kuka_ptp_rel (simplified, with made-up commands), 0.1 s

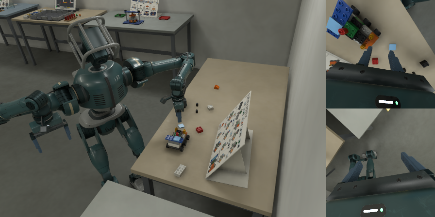R joints 140 69 -110 104 -66 112 -143, 370 -361 306, 0 0 -100, 0 -100 0, 110. L joints 102 69 -98 124 95 -90 -65, 371 277 119, 1 -1 -100, -87 49 -1, 47. Torso joints 305. Base. Camera 1295 -411 996, -69 44 -58, 58 81 -7

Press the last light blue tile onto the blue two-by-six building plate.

L: PTP_REL {A1 -0.77, A2 3.47, A3 -0.36, A4 2.11, A5 -1.10, A6 0.50, A7 2.01}
